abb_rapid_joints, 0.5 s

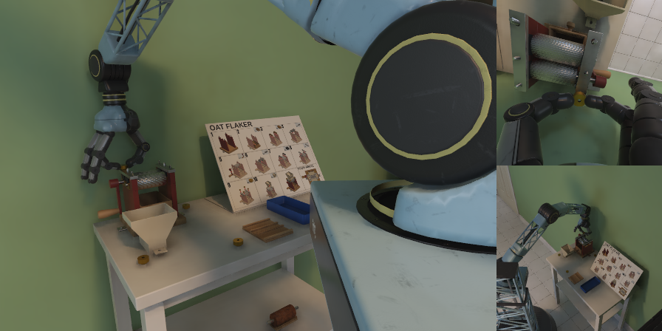R joints 50 49 12 73 -12 59 -85, 654 -562 964, 0 -1 -100, 65 76 -1, 16, tips 0 -20 157, 30 96 176, 0 19 159, -30 94 176. Torso joints 506. Base. Camera 216 295 1155, 9 -97 -22, -100 -9 -4
MoveAbsJ [50.4,48.9,12.4,73.3,-11.6,58.7,-85.4], vmax, fine, tool0;
g_MoveTo 15.9;
Set_thumb [0.0,-20.3,156.9];
Set_index [30.3,95.9,176.2];
Set_middle [0.0,18.8,158.9];
Set_ring [-30.3,94.2,176.2];
Set_torso [506.4];
Set_base [0.0,0.0,0.0];

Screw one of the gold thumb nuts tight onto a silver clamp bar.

MoveAbsJ [50.4,48.9,12.4,73.2,-11.5,58.9,-85.0], vmax, fine, tool0;
g_MoveTo 19.3;
Set_thumb [0.0,-22.6,156.5];
Set_index [30.3,96.2,176.3];
Set_middle [0.0,20.4,159.2];
Set_ring [-30.3,94.0,176.3];
